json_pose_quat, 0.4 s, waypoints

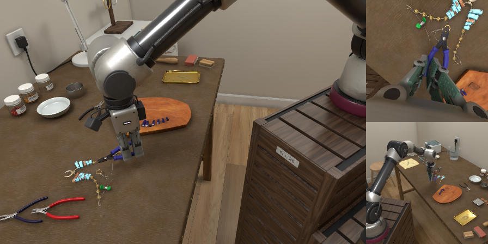R 461 592 63, 0 -1 -100, 99 -15 0, 10. Camera -24 717 520, 68 -39 -61, -53 -85 -4
{"arm": {"position": [0.461, 0.592, 0.063], "rotation": [0.003, 0.759, 0.651, -0.003], "gripper": 0.010}}

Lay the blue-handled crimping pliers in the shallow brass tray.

{"arm": {"position": [0.550, 0.486, 0.088], "rotation": [0.003, 0.812, 0.584, -0.003], "gripper": 0.000}}
